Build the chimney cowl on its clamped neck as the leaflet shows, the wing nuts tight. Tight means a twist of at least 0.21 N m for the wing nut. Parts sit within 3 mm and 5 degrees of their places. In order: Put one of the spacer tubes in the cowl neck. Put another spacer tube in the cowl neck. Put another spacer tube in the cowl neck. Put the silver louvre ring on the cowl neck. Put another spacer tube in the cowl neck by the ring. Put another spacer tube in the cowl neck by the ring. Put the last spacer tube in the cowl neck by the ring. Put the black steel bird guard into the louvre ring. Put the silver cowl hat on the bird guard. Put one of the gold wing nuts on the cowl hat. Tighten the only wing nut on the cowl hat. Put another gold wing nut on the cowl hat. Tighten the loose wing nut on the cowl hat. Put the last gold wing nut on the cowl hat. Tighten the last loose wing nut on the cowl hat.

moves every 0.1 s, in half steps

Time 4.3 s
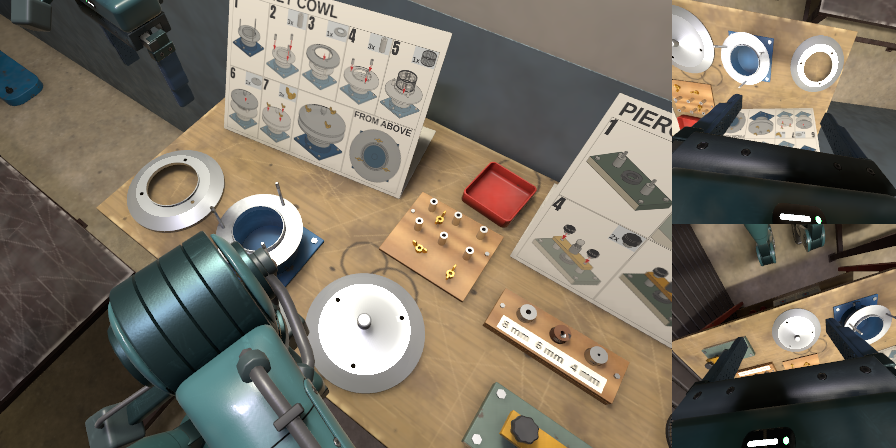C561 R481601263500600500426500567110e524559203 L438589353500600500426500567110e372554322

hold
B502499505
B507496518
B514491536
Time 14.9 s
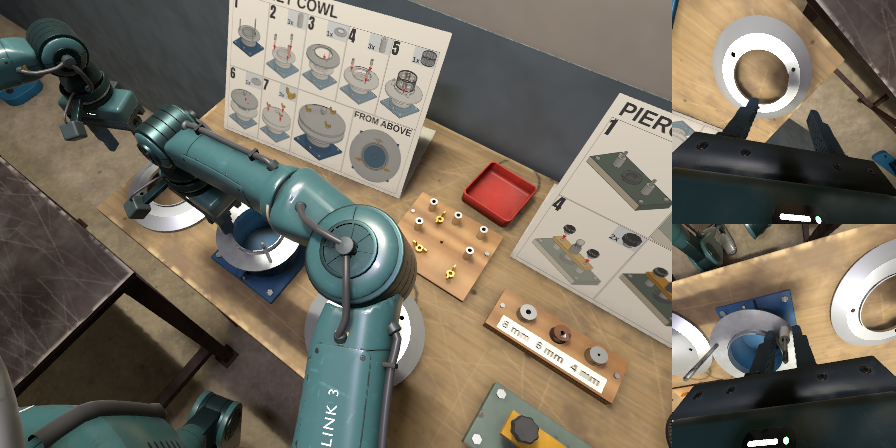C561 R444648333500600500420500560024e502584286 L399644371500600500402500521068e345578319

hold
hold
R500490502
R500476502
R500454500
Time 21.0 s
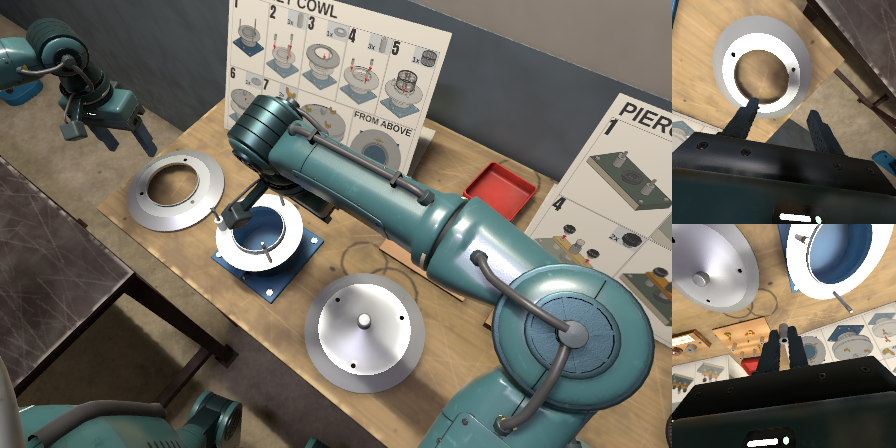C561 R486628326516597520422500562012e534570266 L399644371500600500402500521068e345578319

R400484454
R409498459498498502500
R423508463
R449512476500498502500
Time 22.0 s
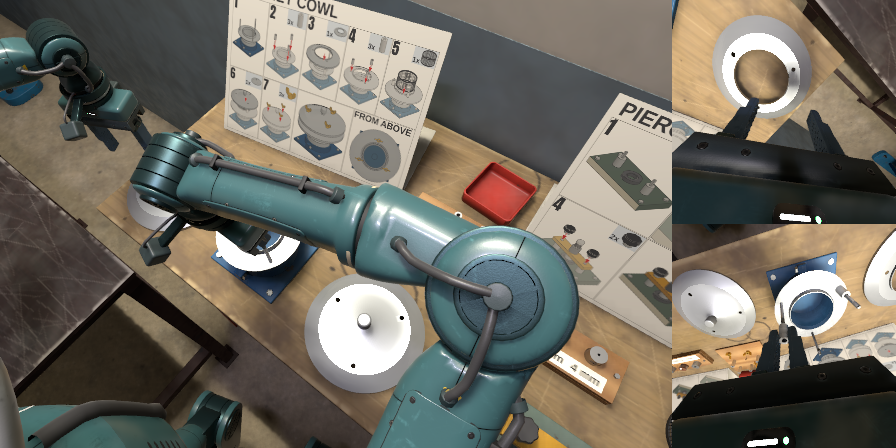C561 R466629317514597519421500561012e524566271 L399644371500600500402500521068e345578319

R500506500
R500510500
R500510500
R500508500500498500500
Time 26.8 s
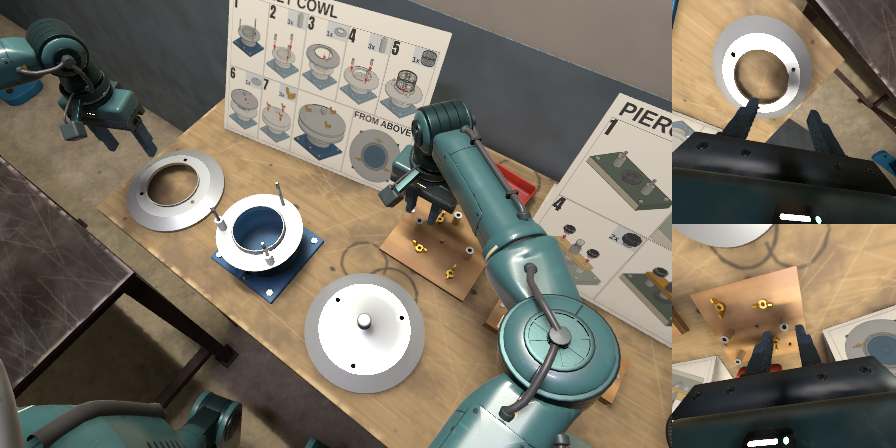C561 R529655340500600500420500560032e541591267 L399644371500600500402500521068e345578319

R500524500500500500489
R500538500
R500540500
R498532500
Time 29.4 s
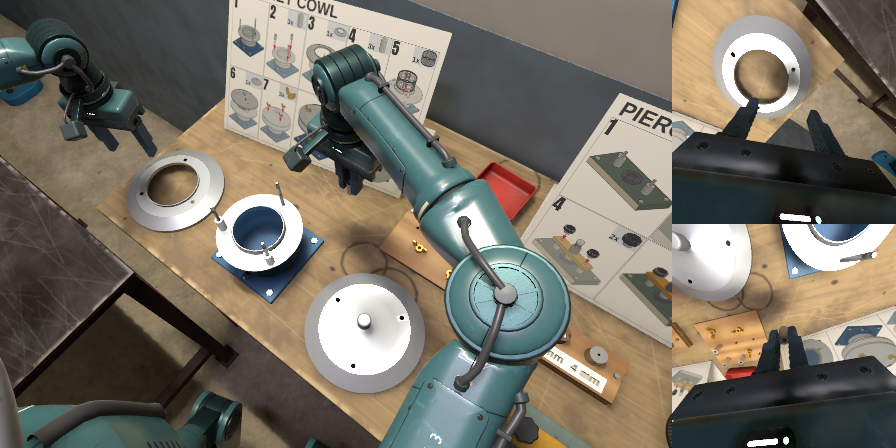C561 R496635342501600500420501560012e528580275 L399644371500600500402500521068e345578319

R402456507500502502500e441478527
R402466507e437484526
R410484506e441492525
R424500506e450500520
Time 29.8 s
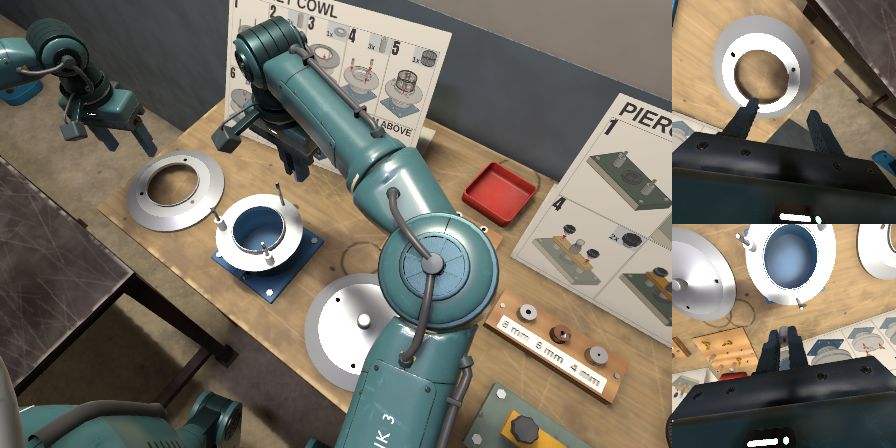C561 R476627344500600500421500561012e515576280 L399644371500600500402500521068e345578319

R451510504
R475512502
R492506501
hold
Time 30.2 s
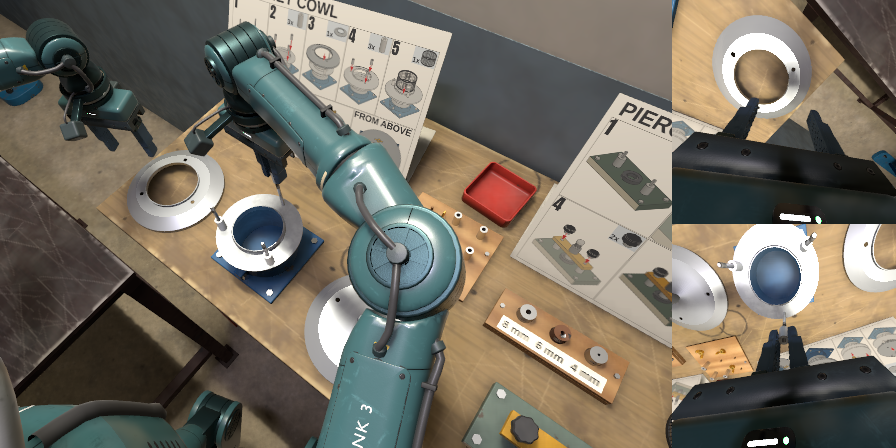C561 R470629344500600500421500561012e511577282 L399644371500600500402500521068e345578319

R500500500
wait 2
R500502500
R498504500500498500500
R498508500
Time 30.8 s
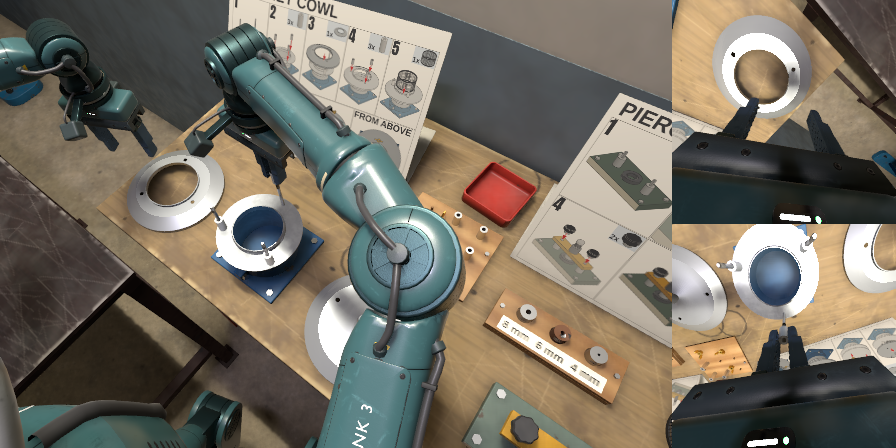C561 R469630344500600500420500560012e511577282 L399644371500600500402500521068e345578319

R498510500
R500512500
R500510500
hold
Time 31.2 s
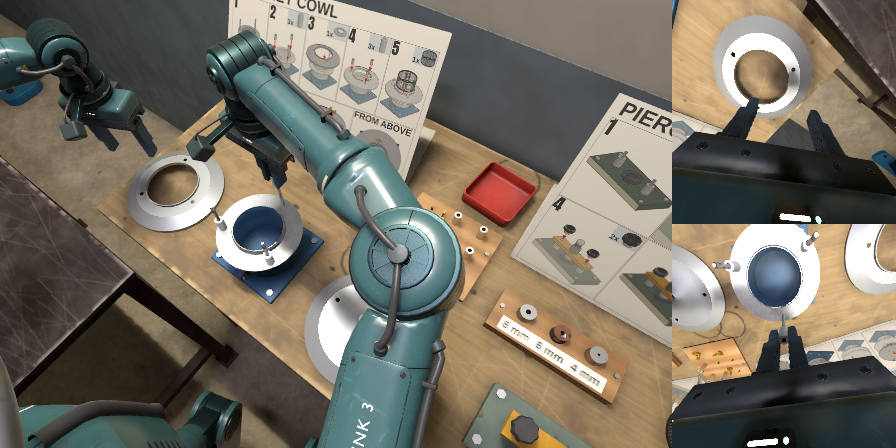C561 R469632344500600500420500560012e511578282 L399644371500600500402500521068e345578319

R500502500
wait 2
R500512498
R500526498
R500544500
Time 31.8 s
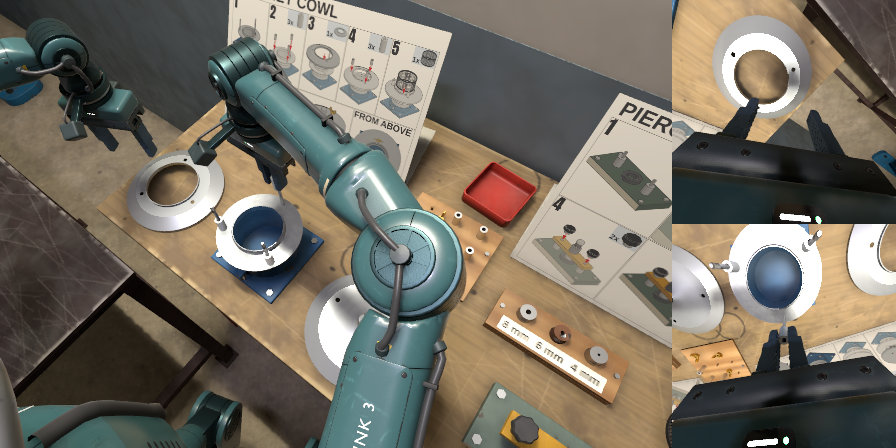C561 R469635344500600500420500560012e512580282 L399644371500600500402500521068e345578319

R500552500
R500554500
R500546500e502514502
R500532500e502510500
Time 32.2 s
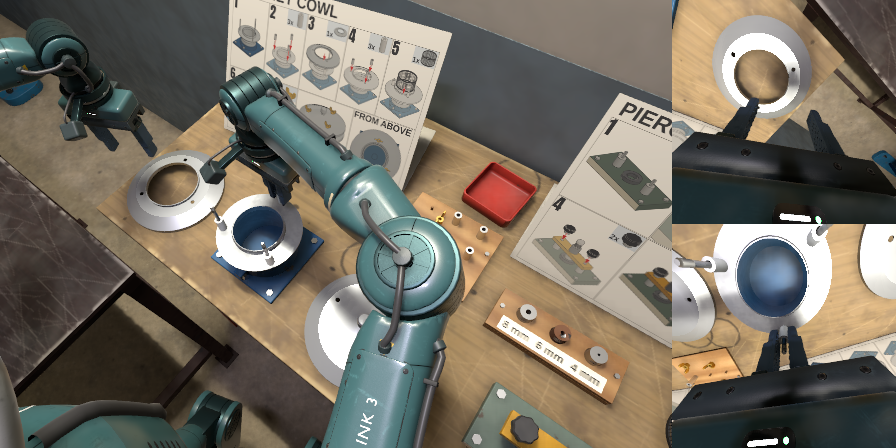C561 R469645344500600500420500560012e513585283 L399644371500600500402500521068e345578319

R500516500500500500511e502508500
Re502502498
hold
R500500500
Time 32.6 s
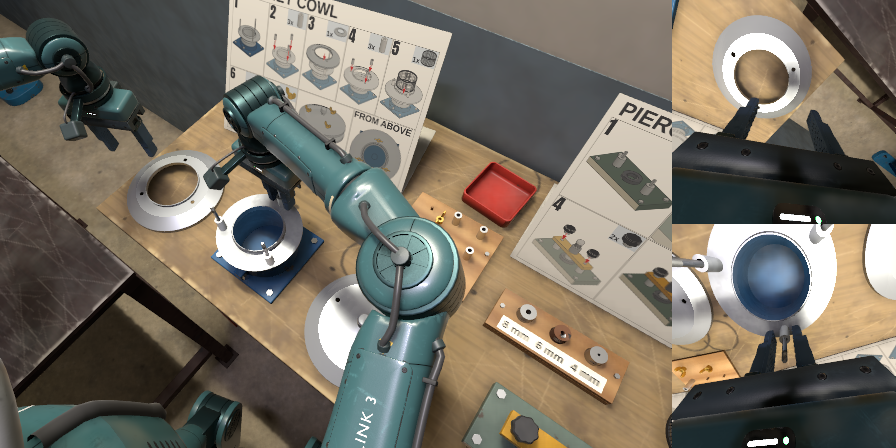C561 R469647344500600500420500560023e513585283 L399644371500600500402500521068e345578319

hold
hold
R500490500 L511512496
R500476500 L522528491
R502452500 L537548486
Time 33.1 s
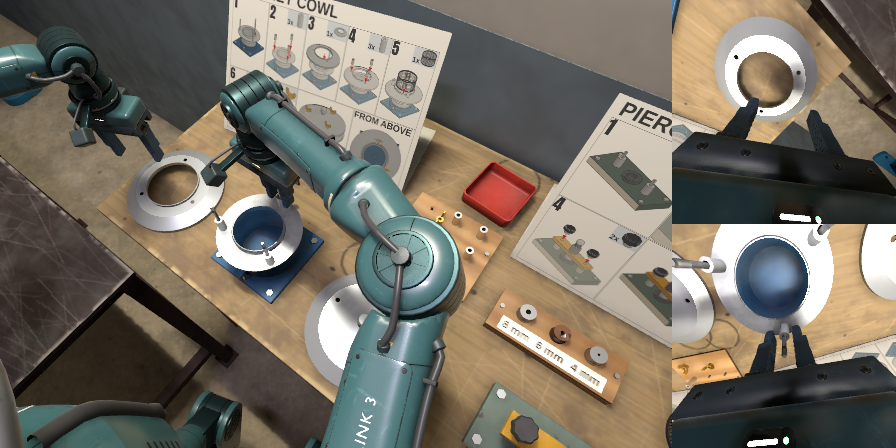C561 R469644344500600500420500560023e513584283 L402648370500600500402500521068e346579320

R506436499 L546558481
R523434496 L543552483
R544444491500500500503 L530536489
R570466483 L515518494500500500500
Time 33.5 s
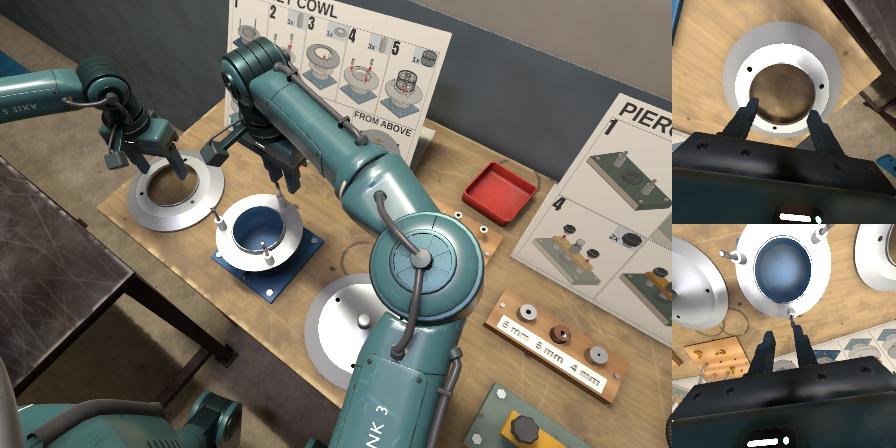C561 R475632343500600500420500560026e515579281 L410657367500600500402500521068e351582323

R595484479e569486460
R601512474e571498461 L502498498
R599524475500500500503e569508460
R599532477e565516460
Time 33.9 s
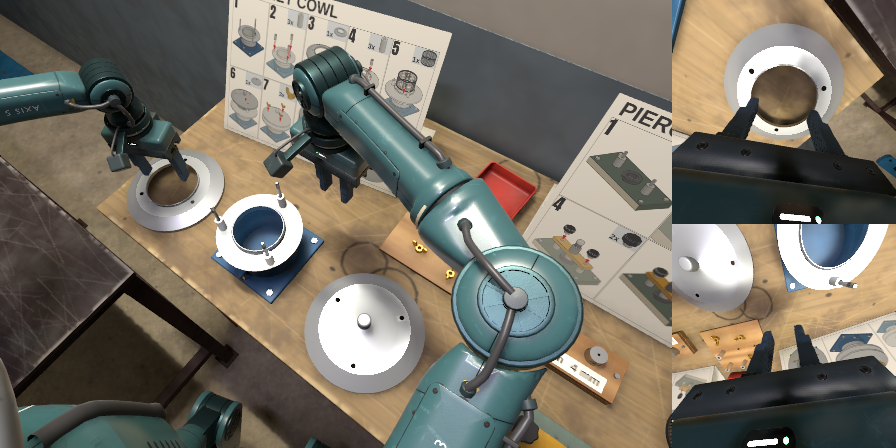C561 R496634338500600500420499560029e530578273 L410657367500600500402500521068e352582324

R599536477e559520461 L500500500
R599540475e555522460
R599542475e551522460
R597540475e547522457
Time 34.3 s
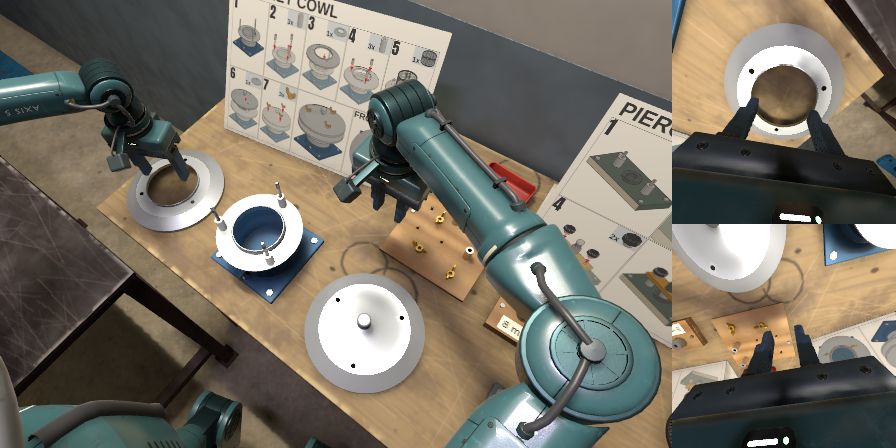C561 R516642333500600500420499560029e542583264 L410657367500600500402500521068e352582324

R599540475500500498503e541520462
R599540475
R597540477
R593538478
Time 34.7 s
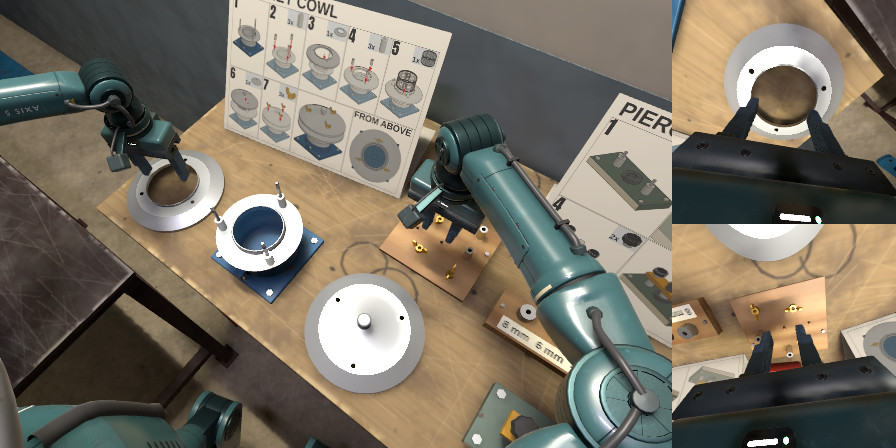C561 R537651328500600501420500560032e550587256 L410657367500600500402500521068e352582324

R584534479
R563526484
R542516491
R519508497
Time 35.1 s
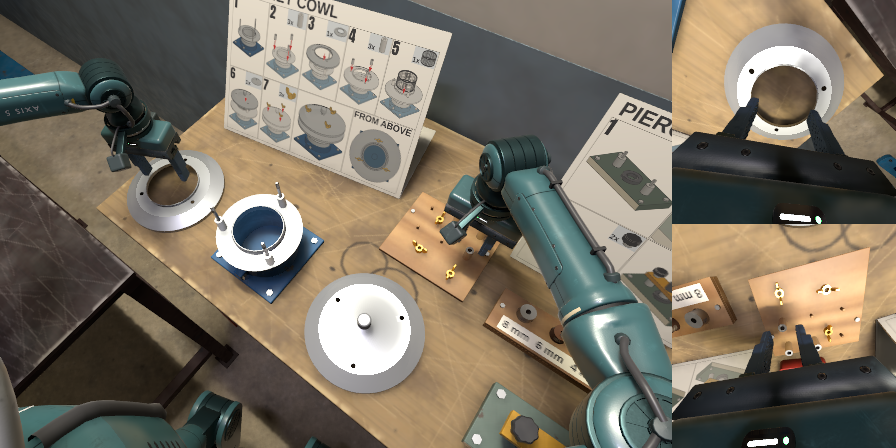C561 R549655325500600501420500560032e554591251 L410657367500600500402500521068e352582324

hold
R500500500
hold
L500502500
L500512498
L500526498
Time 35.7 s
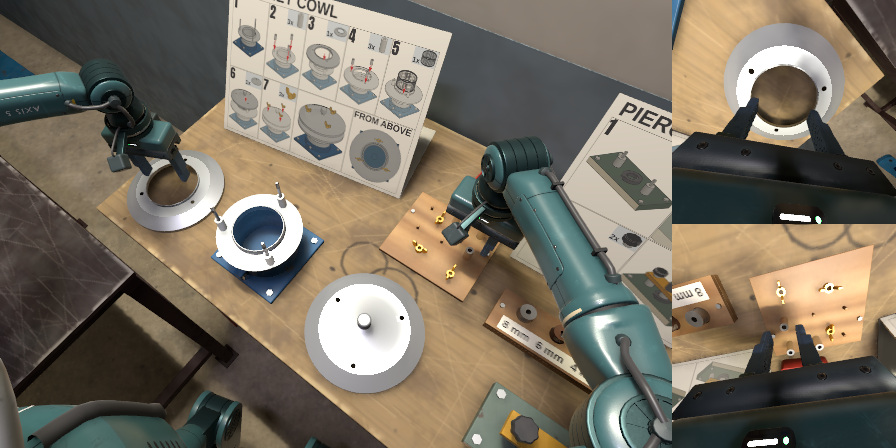C561 R549656325500600501420500560032e554592251 L410658367500600500402500521068e352582324

L500540498
L498546498
L498536498
L500522500500500500516
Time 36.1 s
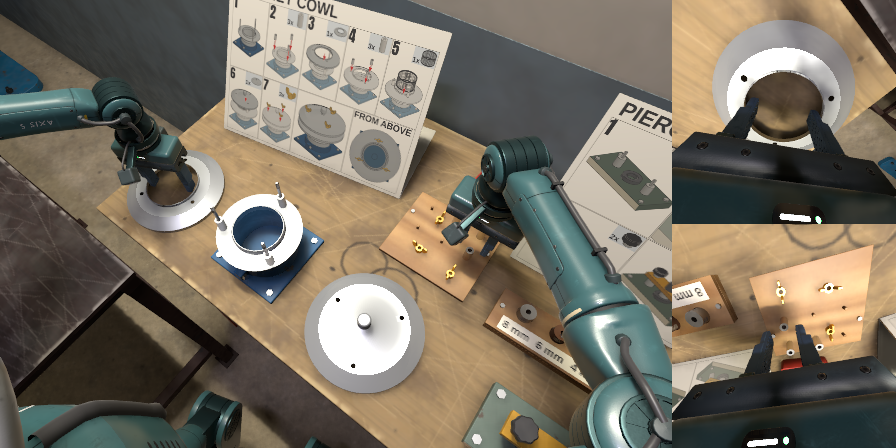C561 R549656325500600501420500560032e554592251 L410666366500600500402500521068e352586325

L502510500
L500504500
hold
hold
hold
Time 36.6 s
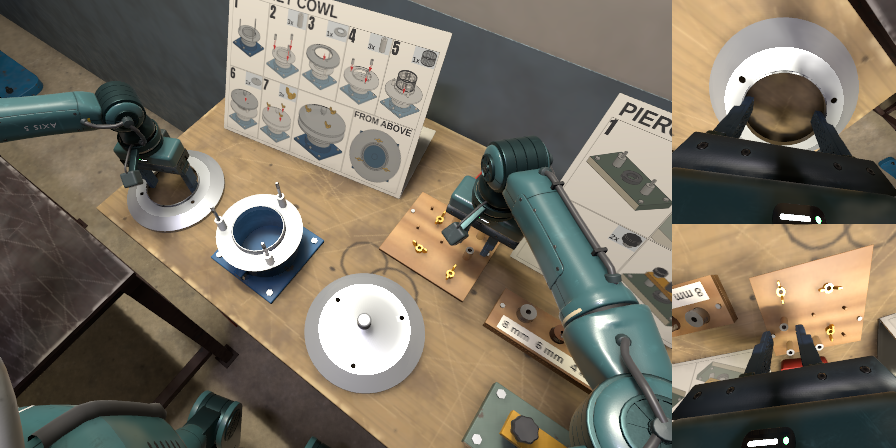C561 R549656325500600501420500560032e554592251 L410668366500600500402500521081e353586325

L500488498500500500506
L503474496
L511446494500504500500
L520422489500508500500
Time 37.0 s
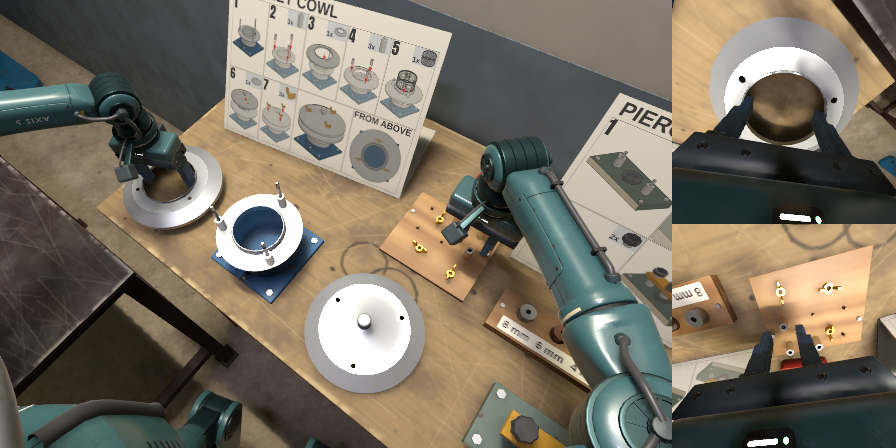C561 R549656325500600500420500560032e554592251 L411661365500600500403500523081e352584324

L529402482500514500500
L536396477500516500500
L539394474500518500500
L541396472500516500500
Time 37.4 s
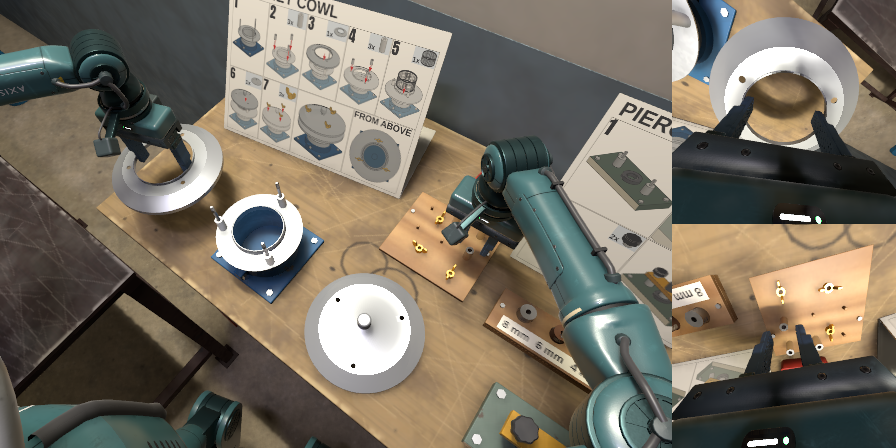C561 R549656325500600501420500560032e554592251 L418639360500600500406500534081e354577323

L550412465500518500500e527456494
L561436459500518500500e537460498
L577462448500518500500e548468502
L587482439500516500500
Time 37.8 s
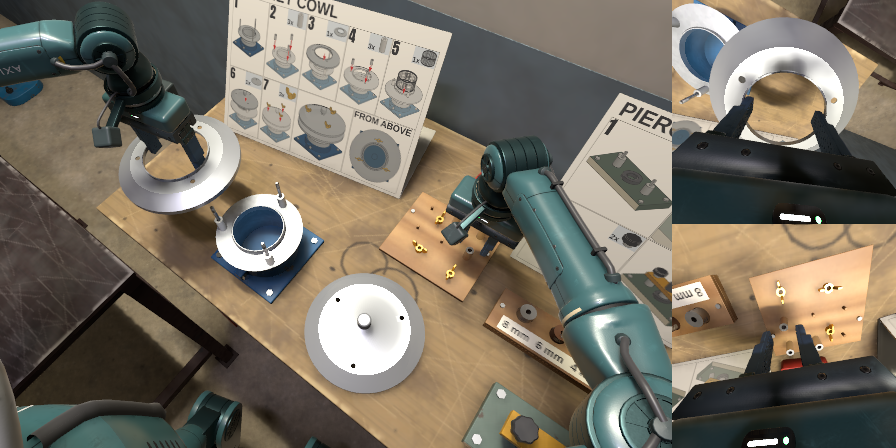C561 R549656325500600500420500560032e554591251 L432628351499600500411500545081e361569323

L594494434500516500500
L596498434500516498500
L591502436500516498500
L584506441500516500500e573490500
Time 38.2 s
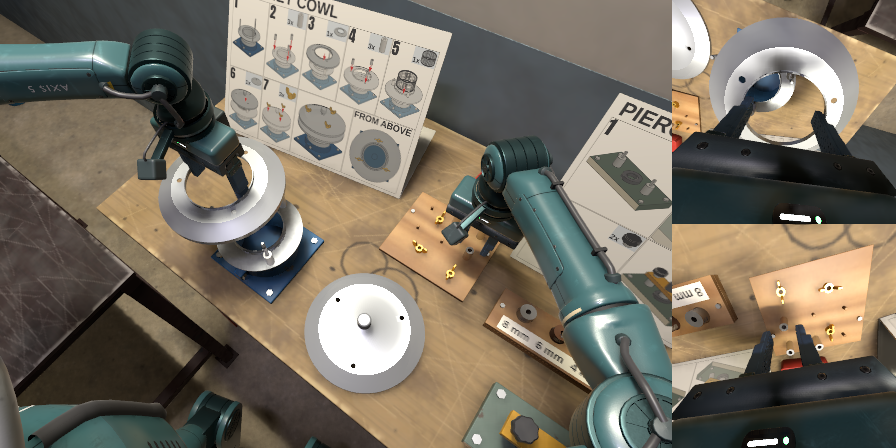C561 R549656325500600501420500560032e554592251 L451628338500600500417500555081e376567324

L568516452498514500500e561496500
L546524469500508500500e544504501
L523526485500504498500e522508503
L507522495
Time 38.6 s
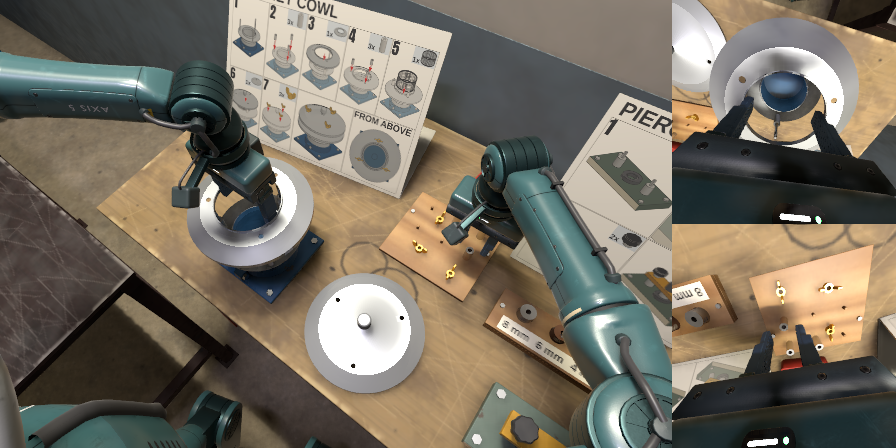C561 R549656325500600501420500560032e554592251 L460633332500600500420500560081e386567325

L500512498
hold
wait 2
L500500500
L498504500500502500500
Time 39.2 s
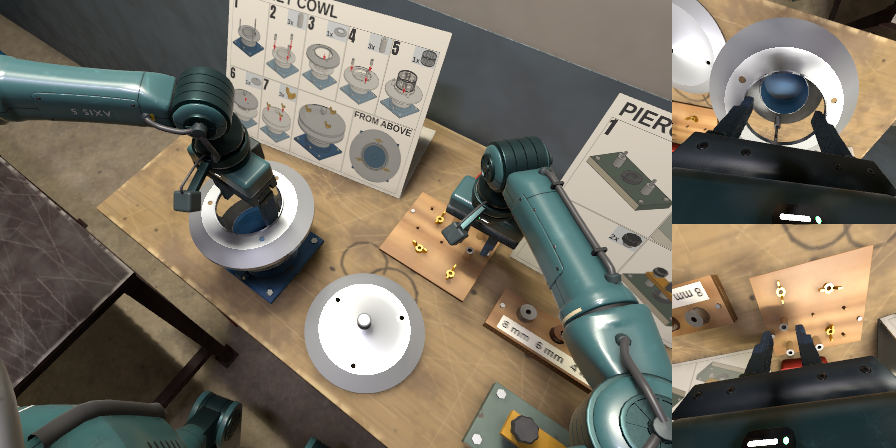C561 R549656325500600501420500560032e554592251 L460635332500600500420500560081e386568325

L498508498
L498508498
L498508498
L500508500
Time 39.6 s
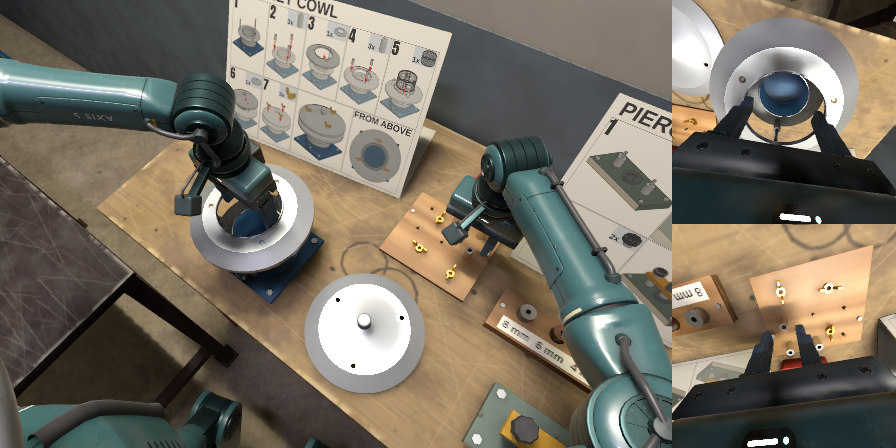C561 R549656325500600501420500560032e554592251 L460637331500600500421500561081e386568325

L500508500
L500506500
L500504500
L500500500
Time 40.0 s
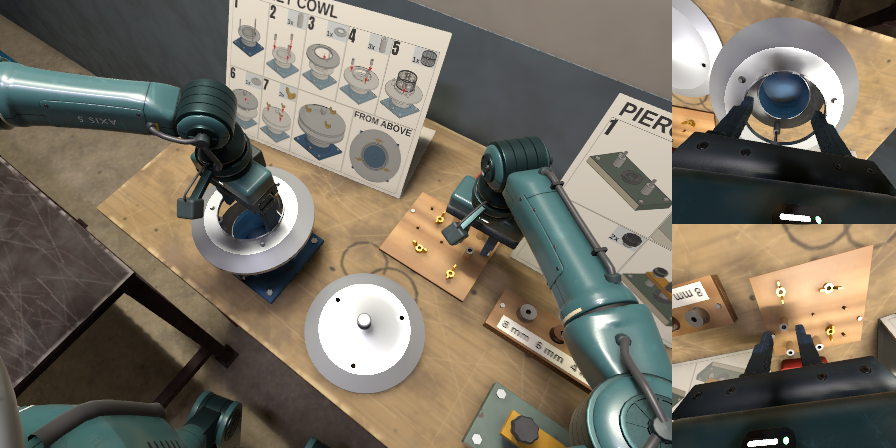C561 R549656325500600501420500560032e554592251 L460638331500600500421500561081e386569326

hold
hold
L500504500
L500510500
L498522500
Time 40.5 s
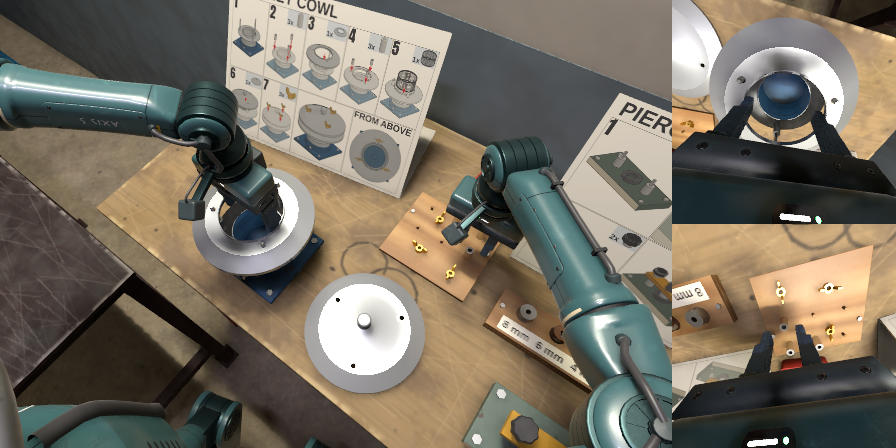C561 R549656325500600501420500560032e554592251 L460640331500600500421500561081e386570326

L500526500
L500526498
L500522498
L500516500
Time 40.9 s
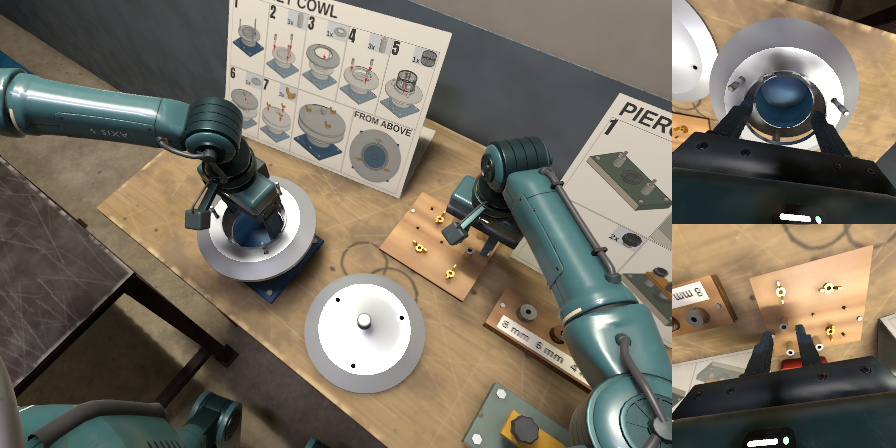C561 R549656325500600501420500560032e554592251 L460645331500600500421500561081e386573327

L500506500
hold
L500500500500502500490
L500500500500502500490
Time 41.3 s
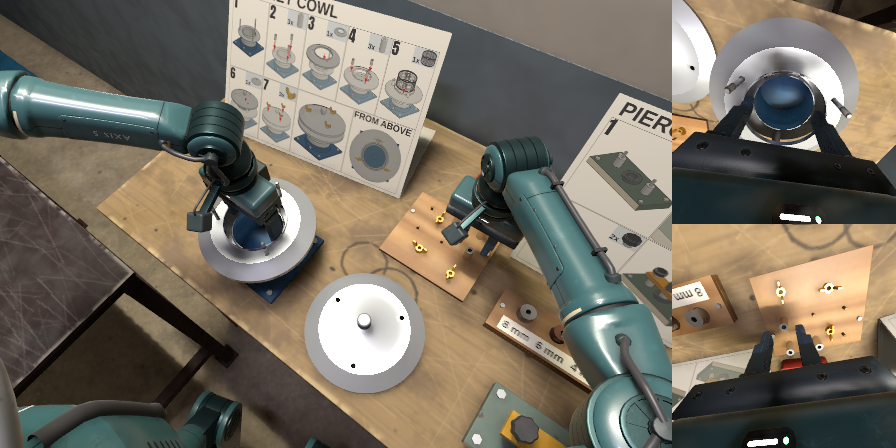C561 R549656325500600501420500560032e554592251 L460646331500600500421500561078e387573327

L500500500500500500490
hold
hold
hold
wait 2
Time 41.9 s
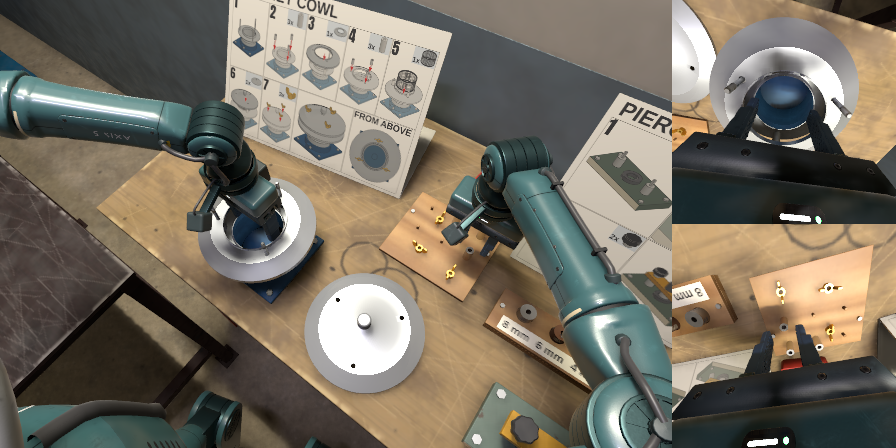C561 R549656325500600501420500560032e554592251 L460646331500600500421500561068e387573327

R500512500498500500492 L500492500
R500524500498500500489 L500478500
R500536500e497508504 L498454502
R500540500 L493438505e488470488
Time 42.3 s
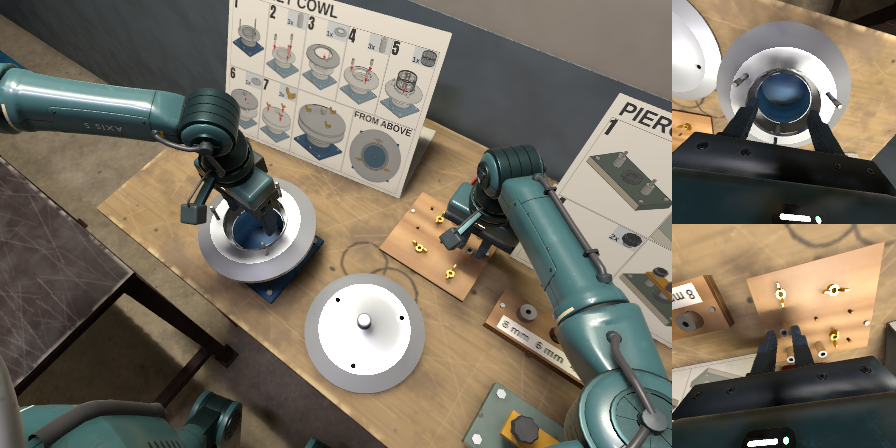C561 R549661325500600500420500560021e554593252 L459640332500600500421500561068e386571326

R500530500 L480438513500496500500e476470488
R500518498500502500487 L461446526500492500500e461478492
R500506500 L439468541500488500500e442490495
L423486550500484500500
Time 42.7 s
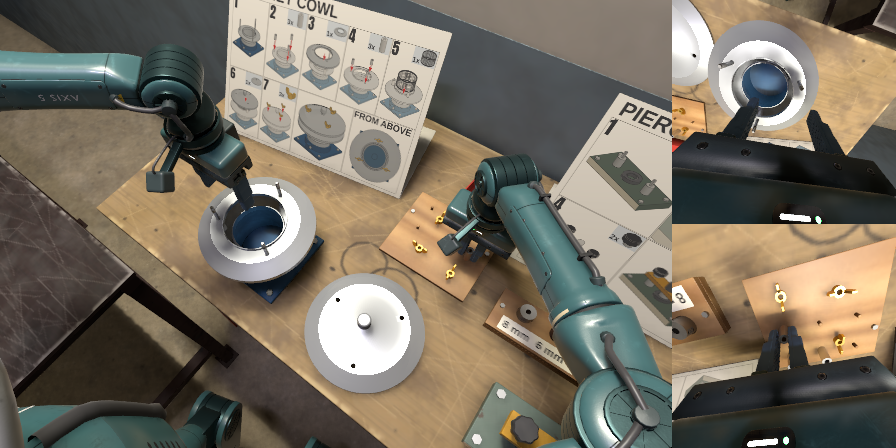C561 R549664325500600500421500561012e554594252 L450630338500600500417500556068e378566324

L414498557500482502500
L412502559500482502500
L412506559500482500500
L412510559500482500500e437514490
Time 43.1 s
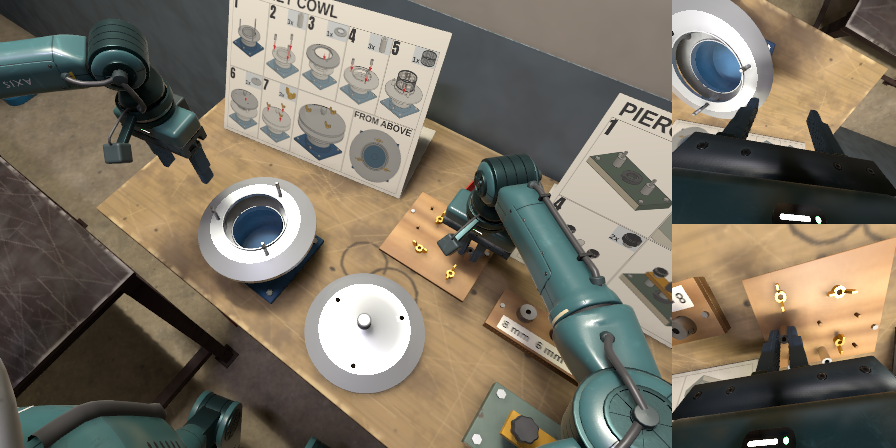C561 R549664325500600500421500561012e554594252 L431631350500600500410500545068e363570323

L414520559500482500500e445516489
L416528557500482500500e451520490
L416536553500482502500
L416538555500482502500
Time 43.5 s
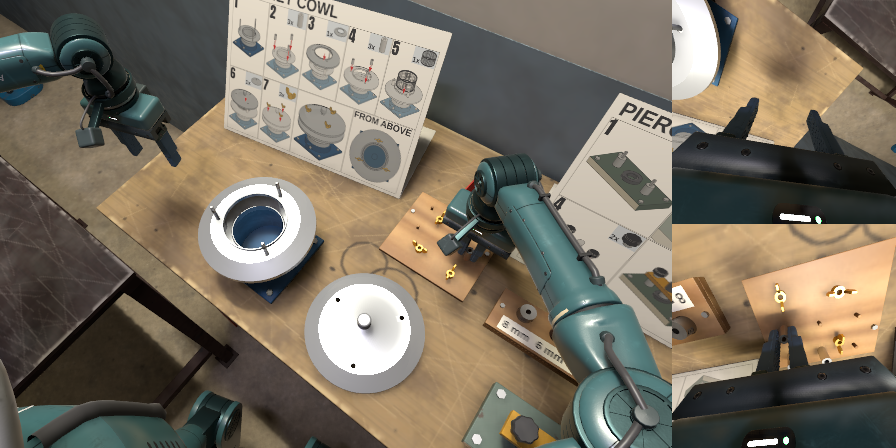C561 R549664325500600500421500561012e554594252 L414637362500600500405500532068e352574321

L421536552500484500500
L430532547502484500500
L448526534502488500500
L466516523500492502500
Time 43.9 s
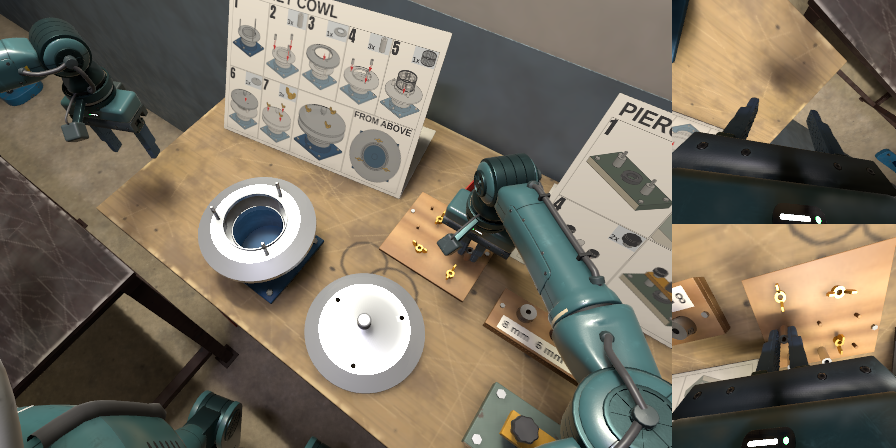C561 R549664325500600500421500561012e554594252 L400643370500600500403500523068e345579320

L484508512
L495502503
hold
hold
R500492500
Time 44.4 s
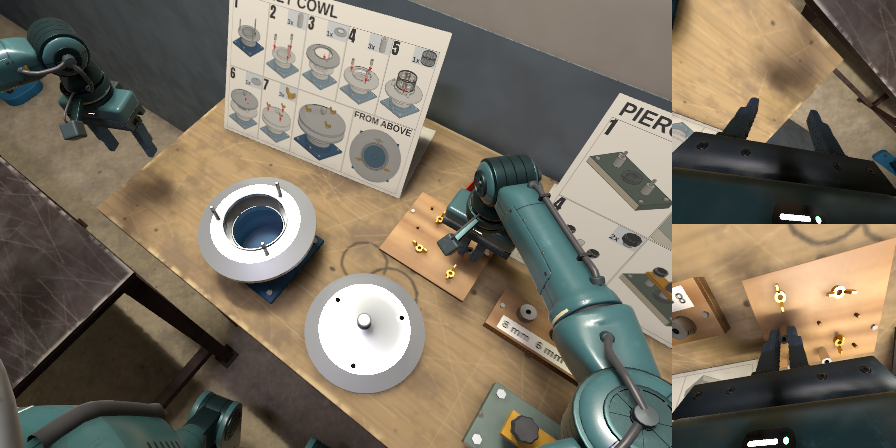C561 R549664325500600500421500561012e554594252 L399644371500600500402500522068e345580320

R498480500
R491456503
R481440503
R459434504
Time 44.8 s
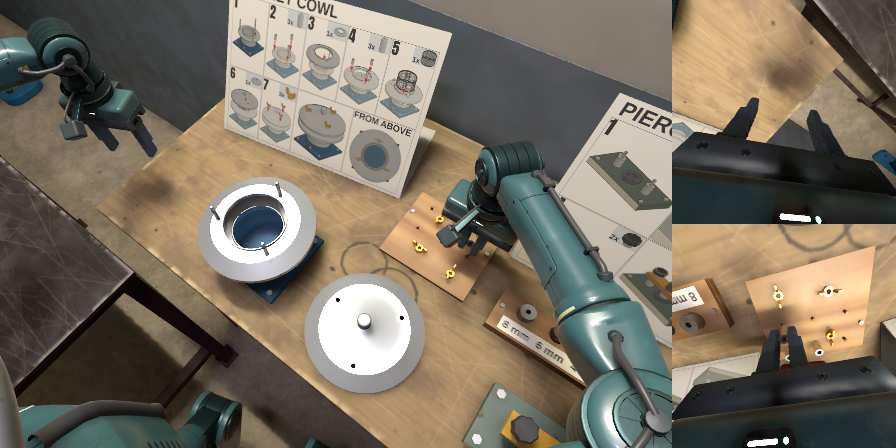C561 R547657325500600500421500561012e554591252 L399644371500600500402500522068e345580320

R436438506
R416446509e483470518
R405452509e478468523
R401454508e474468526
